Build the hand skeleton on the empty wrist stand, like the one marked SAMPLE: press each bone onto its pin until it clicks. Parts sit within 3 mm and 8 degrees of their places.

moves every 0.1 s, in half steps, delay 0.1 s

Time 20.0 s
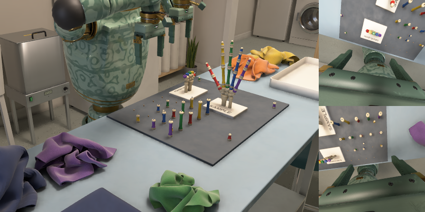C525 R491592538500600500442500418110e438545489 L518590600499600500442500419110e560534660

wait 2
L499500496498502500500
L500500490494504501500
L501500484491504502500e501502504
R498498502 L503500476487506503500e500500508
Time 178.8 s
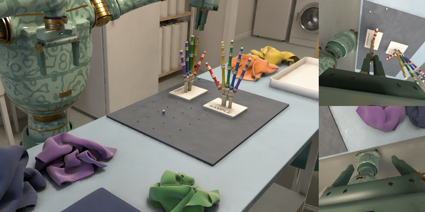C525 R423592506500600500436500423110e366545462 L537580600486599492576506435011e500548658

L498516502
L496518499
L496518497
L496516497
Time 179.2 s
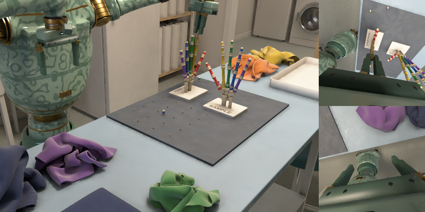C525 R423592507500600500436500423110e366545462 L537584600486599491576505435011e500550659

L498510500
hold
hold
L500500500
hold
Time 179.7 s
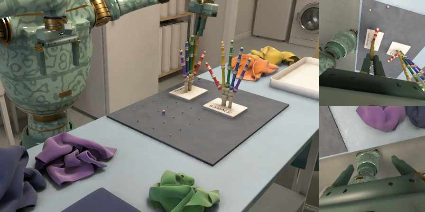C525 R423592507500600500436500423110e366545462 L537585600486599491576505435011e500551659

hold
hold
L500500500500500500521
hold
hold
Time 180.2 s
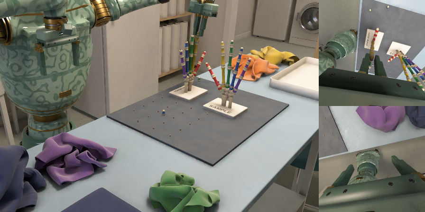C525 R423592507500600500436500423110e366545462 L537585600485599491576506435032e500551659

L498498502
L498496502500500500522
L502486502
L503474505500500500496
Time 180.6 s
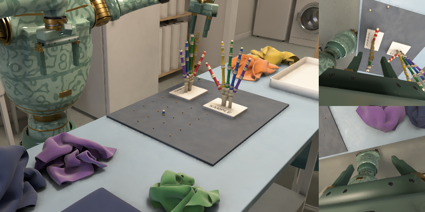C525 R423592507500600500436500423110e366545462 L537584600485599491576506435054e500550659

L506490522500508498500
L511516545501518494492
L514540564504526491500
L514552572504532491493
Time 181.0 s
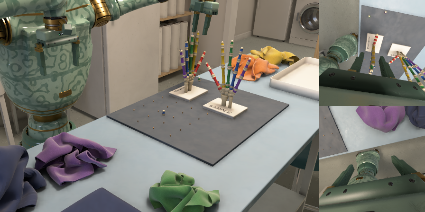C525 R423592507500600500436500423110e366545462 L540588611489599495565503424037e498552664

L515560575504534489500
L515564575504534489495
L515570568504534489500
L513574558502532490500
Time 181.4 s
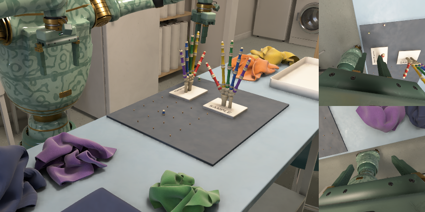C525 R423592507500600500436500423110e366545462 L543601625496600499547501411032e493560675

L510586543502522492500
L505598527501510496500
L501604515500506498500
L499604506500504498500
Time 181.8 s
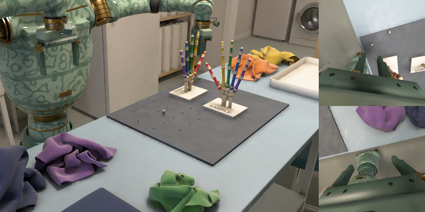C525 R423592507500600500436500423110e366545462 L544622632499600500535500406032e490567680

L498588502500502498500
L498562500
L500534500
hold
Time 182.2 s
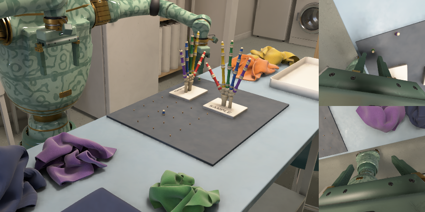C525 R423592507500600500436500423110e366545462 L544637632499600500534501406032e490569679

hold
hold
hold
L506520499500502498497
L510538500500502498493
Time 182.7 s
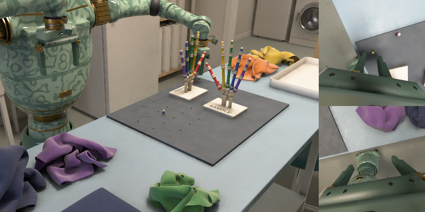C525 R423592507500600500436500423110e366545462 L545638632500600500534500406032e491569679

L506540499
L502532500
L500516500
hold
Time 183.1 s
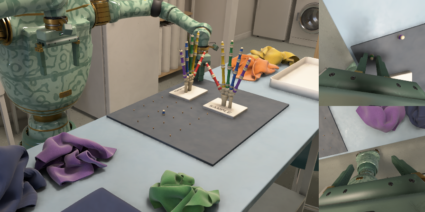C525 R423592507500600500436500423110e366545462 L546646632500600500533500406025e492570677

hold
L498500502500500500475
hold
hold
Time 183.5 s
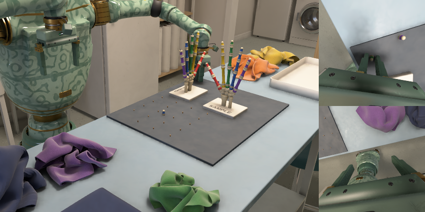C525 R423592507500600500436500423110e366545462 L546646632500600500533500406011e492570677

L500498500
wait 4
L498482500
L496462499
L482440500500496500500
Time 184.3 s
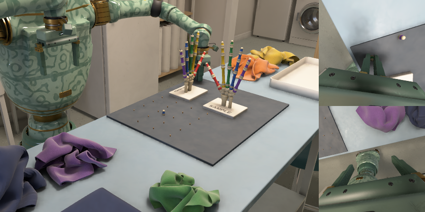C525 R423592507500600500436500423110e366545462 L546642632500600500534500406011e492569678

L464424499500490500500
L453416499500488502500
L449412498500486502500
L447412497500486502500
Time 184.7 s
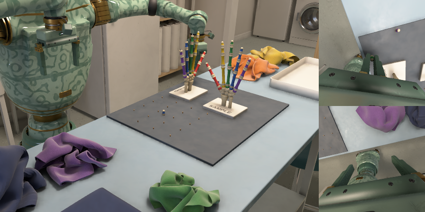C525 R423592507500600500436500423110e366545462 L538627631501600500540500408011e486569685

L447412497500486502500
L451410492499486504500
L454410485501484504500
L462410474502482502500
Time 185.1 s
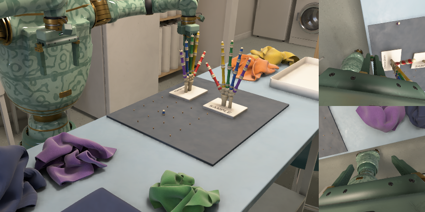C525 R423592507500600500436500423110e366545462 L527607630500600499550499414011e484569686

L473412462500482502500
L484418446500482502500
L499424433500480502500
L514436423500480502500
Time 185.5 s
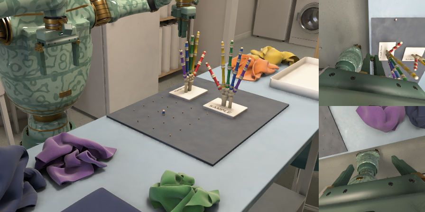C525 R423592507500600500436500423110e366545462 L522588620500600499562500422011e492561677

L523448417498482502500e535436430
L528456414498480500500
L529458418498480498500
L523480435498486500500
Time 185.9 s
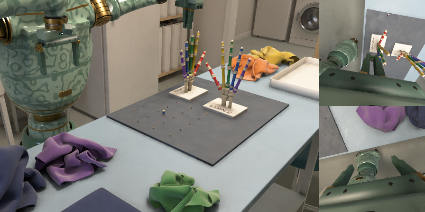C525 R423592507500600500436500423110e366545462 L528577602499600499573500432011e499549661

L517496457
L508502479498498500500
hold
hold
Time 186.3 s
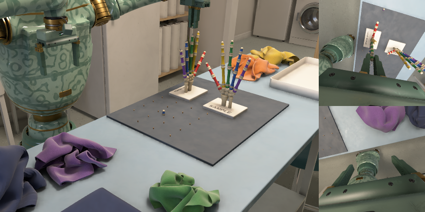C525 R423592507500600500437500423110e366545462 L531576593499600498577500436011e501548655

hold
hold
L498512498499500496500
L499522496498500491500
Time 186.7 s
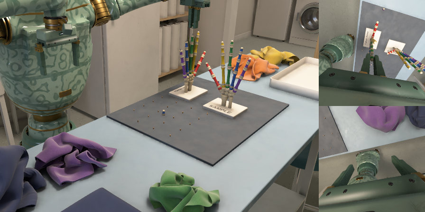C525 R423592507500600500436500423110e366545462 L531577593500600498577499436011e501549656

L498522498
L498518500
L498518500
L498518502
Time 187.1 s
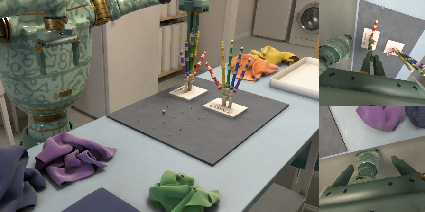C525 R423592507500600500436500423110e366545462 L531582593502600498576497436011e502552657

L498510502
hold
hold
L500500500500500500500
hold
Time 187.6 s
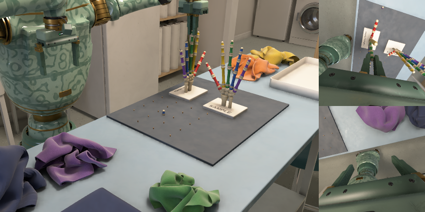C525 R423592507500600500436500423110e366545462 L531582593503600497576496436011e502552658

hold
hold
L500500502500500500521
hold
hold
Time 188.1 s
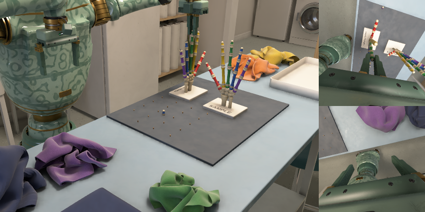C525 R423592507500600500436500423110e366545462 L531582593502600497577496436032e501552658

hold
L498498500500500500522
L498486500
L500474502
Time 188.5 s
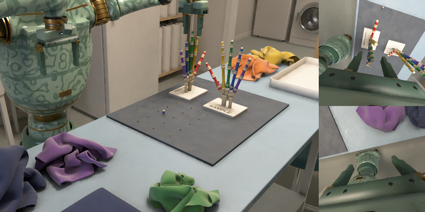C525 R423592507500600500436500423110e366545462 L531581593502600497577496436054e501552657

L500476502
hold
hold
hold
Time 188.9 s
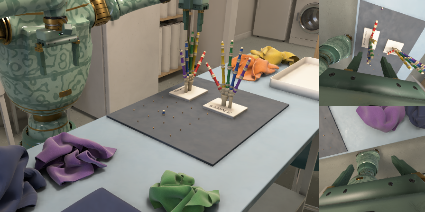C525 R423592507500600500436500423110e366545462 L531579593502600497577496436054e501550657

hold
Le493484507
L498500500e491474504
Le489472506
Le486468507
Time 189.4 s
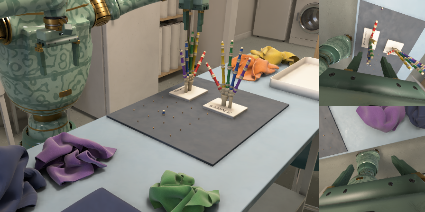C525 R423592507500600500436500423110e366545462 L530579593502600497577496436054e500546658

Le487468503
L498498500e488468500
L498500498498502502500e485466501
Le487474502
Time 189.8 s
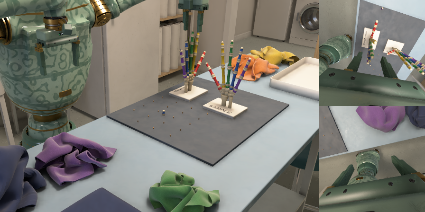C525 R423592507500600500436500423110e366545462 L531579593502600497577496436054e496538658

L500498502500500500500
hold
hold
hold
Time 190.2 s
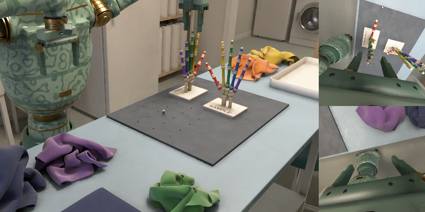C525 R423592507500600500436500423110e366545462 L531579593502600497576497435054e496537658

L484508476e511510488
L472518449e519512469
L463526431
L458532424502500500500
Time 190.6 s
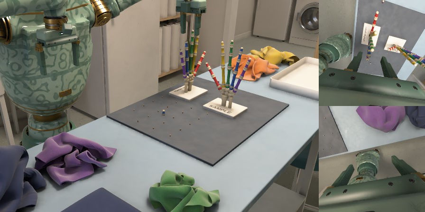C525 R423592507500600500436500423110e366545462 L526582583502600498576497435054e499538653

L456538424
L456544424500500502494
L458548426
L461554429500500502495
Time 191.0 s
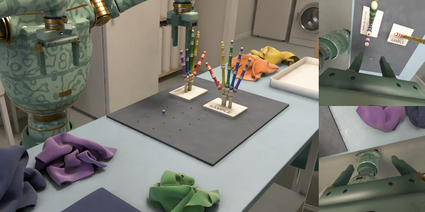C525 R423592507500600500436500423110e366545462 L517592567501600499576498435048e503540639

L463560431
L464564436498500500495
L467568440
L469572443500500500494
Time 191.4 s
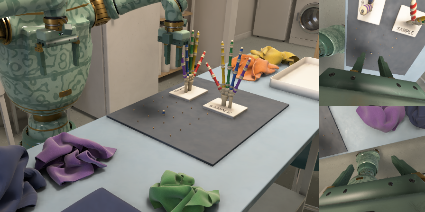C525 R423592507500600500436500423110e366545462 L509606552501600500576499435038e505545625

L472578447
L477584454
L481588465
L486588477498498502500
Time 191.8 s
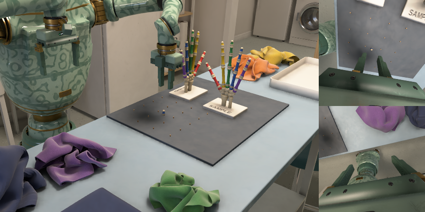C525 R423592507500600500436500423110e366545462 L504625542501600500576500435032e506555614

L494572489
L498550498500500500500
L500526502
hold
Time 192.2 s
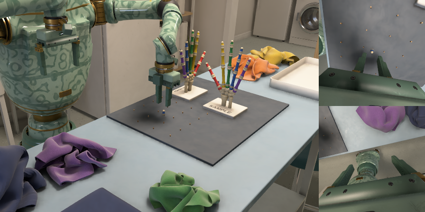C525 R423592507500600500436500423110e366545462 L503637540500600500577500436032e506562611

hold
hold
L500498500
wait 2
L502522502500500500497
L503542505500500500493
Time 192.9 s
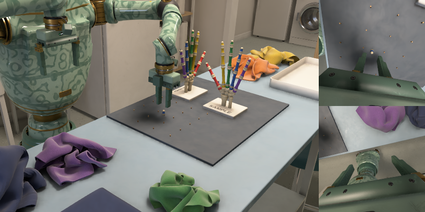C525 R423592507500600500436500423110e366545462 L503639540500600500577500436029e507563611

L501544504
L500534502
L498518502
hold
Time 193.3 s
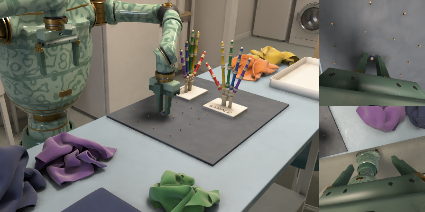C525 R423592507500600500436500423110e366545462 L503646541500600500577500436025e507567610

hold
L500498500500500500475
hold
hold
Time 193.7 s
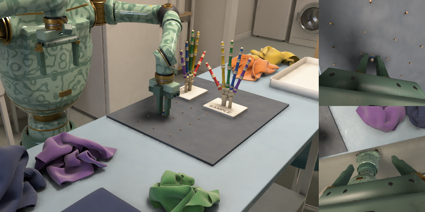C525 R423592507500600500436500423110e366545462 L503646541500600500577500436011e507567610

hold
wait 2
L500482502
L501462504
L505440515
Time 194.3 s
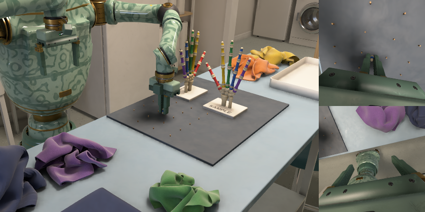C525 R423592507500600500436500423110e366545462 L503642541500600500577500436011e507565611

L512424529502500498500
L517414538
L518412542504500499500
L519412545505500497500
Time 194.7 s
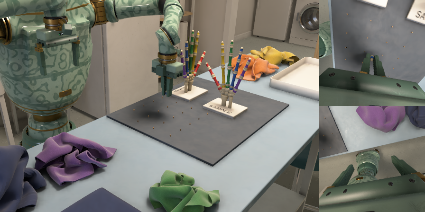C525 R423592507500600500436500423110e366545462 L507624549502600501576500436011e507554620

L521412547505500497500
L521412549505500497500
L523414549505500497500
L524418552505500497500
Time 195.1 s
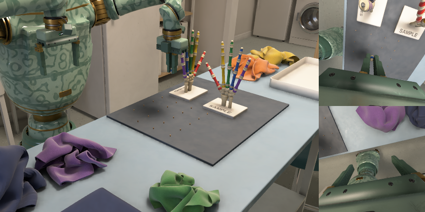C525 R423592507500600500436500423110e366545462 L512605559504600504576499436011e505544630

L525420556505500497500
L526424562507500497500
L529428567507500497500
L533434570507500495500e476464546
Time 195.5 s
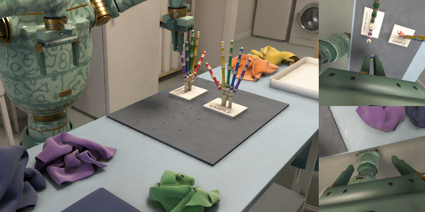C525 R423592507500600500436500423110e366545462 L517589572506600507576500435011e501537641

L533444570507500495500
L527464557505500495500
L520484541
L512496523
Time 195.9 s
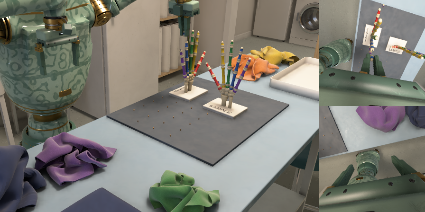C525 R423592507500600500436500423110e366545462 L523580585509599509576499435011e497533649

L503498507
L498498500502500500500
L498498500
hold
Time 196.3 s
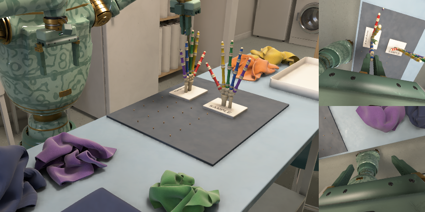C525 R423592507500600500436500423110e366545462 L524580585509599511576500435011e497533649

hold
L500510500504498503500
L502520500509498508500
L502522500
L502520502
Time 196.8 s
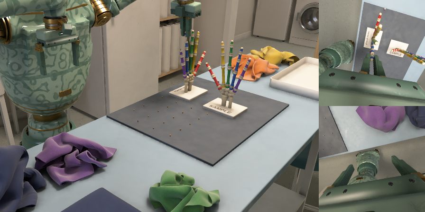C525 R423592507500600500436500423110e366545462 L524583585505599514577505436011e498533647

L499518506
L499516504
L500510502
L500506502
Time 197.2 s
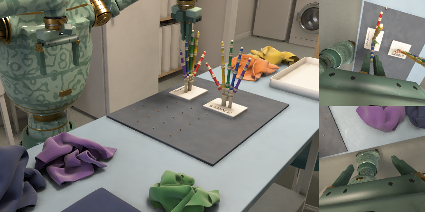C525 R423592507500600500436500423110e366545462 L524587586506599514577505436011e499535648

hold
hold
L500500500500500500500
hold
hold
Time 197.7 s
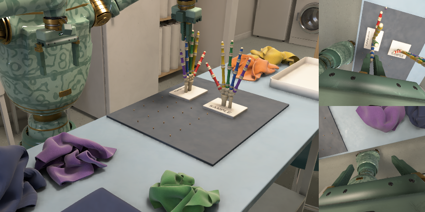C525 R423592507500600500436500423110e366545462 L524587586506599514577505436011e499535648

hold
L500500502500500500521
hold
hold
hold
